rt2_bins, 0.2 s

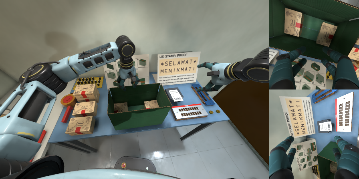R 497 -300 372, 64 4 -77, -76 -4 -64, 104, tips 18 -60 131, 19 60 131, -19 60 131, -19 -60 131. L 485 76 294, 1 -1 -100, -48 87 -1, 41, tips 18 29 131, 19 -28 131, -19 -29 131, -19 28 131. Base. Head 6 49. Camera 131 6 669, 65 7 -75, 10 -100 0

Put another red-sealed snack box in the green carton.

0 128 128 128 128 128 128 18 128 128 128 128 128 128 128 128 128 128 128 128 136 172 128 129 129 164 130 128 132 128 128 123 128 128 124 128 128 133 128 128 128 128 128 128
